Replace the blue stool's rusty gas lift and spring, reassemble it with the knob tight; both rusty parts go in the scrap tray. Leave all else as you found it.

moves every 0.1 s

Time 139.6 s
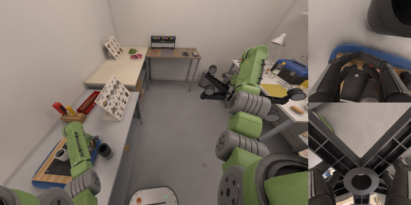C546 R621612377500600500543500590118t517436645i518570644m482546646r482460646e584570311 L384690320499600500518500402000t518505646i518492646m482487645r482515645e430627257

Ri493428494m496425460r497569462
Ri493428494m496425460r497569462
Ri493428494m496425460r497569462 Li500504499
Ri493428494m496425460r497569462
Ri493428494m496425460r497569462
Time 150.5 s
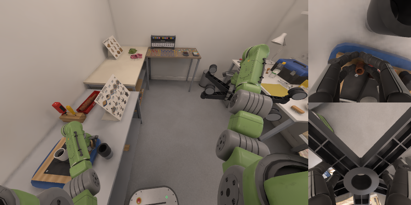C546 R621611377500600500543500590118t517436645i518570644m482546646r482460646e584569311 L384689320499600500518500402000t518507646i518491646m482483646r482518646e430626257

Ri493428494m496425460r497569462 Lt500521501i500482501m500490500r500508500
Ri493428494m496425460r497569462 Lr500507501
Ri493428494m496425460r497569462
Ri493428494m496425460r497569462 Lt500501500r500502500
Ri493428494m496425460r497569462
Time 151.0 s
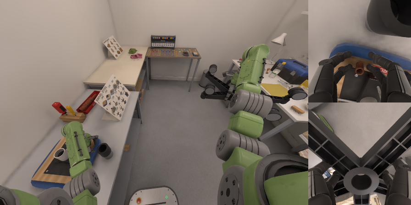C546 R621611377500600500543500590118t517436645i518570644m482546646r482460646e584569311 L384689320499600500518500402038t518527647i518473647m482474646r482526647e430626257

Ri493428494m496425460r497569462 L499496499
Ri493428494m496425460r497569462 L499489499
Ri493428494m496425460r497569462 L499480498
Ri493428494m496425460r497569462 L498470497
Ri493428494m496425460r497569462 L496465492
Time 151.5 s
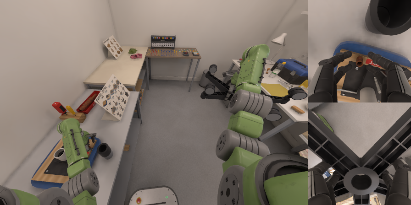C546 R621611377500600500543500590118t517436645i518570644m482546646r482460646e584569311 L384679319499600500518500402038t518527647i518473647m482474646r482526646e430623256

Ri493428494m496425460r497569462 L492467482500499500500
Ri493428494m496425460r497569462 L485473469500497501500
Ri493428494m496425460r497569462 L476480457499494502500
Ri493428494m496425460r497569462 L469486450498492503500
Ri493428494m496425460r497569462 L463493448498491504500
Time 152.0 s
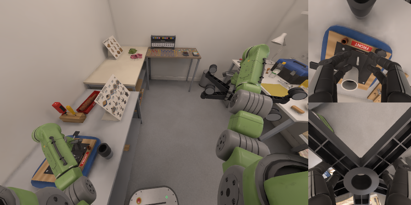C546 R621611377500600500543500590118t517436645i518570644m482546646r482460646e584569311 L373668300495600499527501404038t518527647i518473647m482474646r482526646e431619249

Ri493428494m496425460r497569462 L460498449498491504500
Ri493428494m496425460r497569462 L458503451498491504500
Ri493428494m496425460r497569462 L455505453498491505500
Ri493428494m496425460r497569462 L453507455498491505500
Ri493428494m496425460r497569462 L451509457497491505500
